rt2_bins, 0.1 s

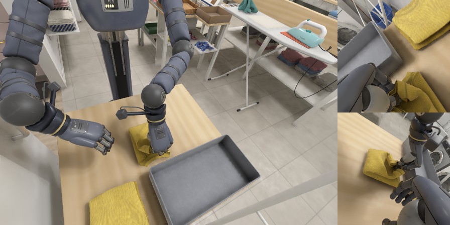R 553 -216 903, 0 0 -100, 33 94 0, 40, tips 15 19 124, 21 74 125, 4 74 125, -13 75 121, -28 77 109. L 617 -39 845, -19 1 -98, -98 3 19, 0, tips 16 -40 124, 20 -54 127, 4 -50 125, -13 -51 122, -29 -53 110. Base. Camera 849 -160 1389, -52 36 -77, 44 89 12

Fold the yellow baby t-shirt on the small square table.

0 128 128 128 128 128 128 147 128 128 128 128 128 128 128 128 128 128 128 128 128 128 128 129 128 128 128 122 128 167 127 137 129 128 122 127 128 123 128 128 124 128 129 125 128 128 128 128
